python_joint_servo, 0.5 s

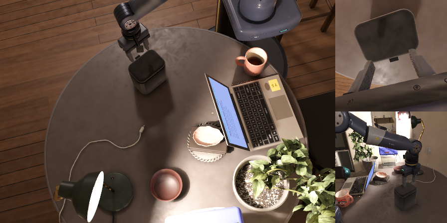R joints 78 46 63 4 73 -106, 186 -532 197, 7 4 -100, 45 -89 0, 67. Torso joints 464. Camera 942 -511 1450, -36 2 -93, 24 97 -7
arm.servo_j([1.368, 0.804, 1.092, 0.077, 1.268, -1.858])
arm.gripper.move(0.067)
torso.move(0.464)

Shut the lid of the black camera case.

arm.servo_j([1.403, 0.762, 0.983, 0.074, 1.421, -1.881])
arm.gripper.move(0.110)
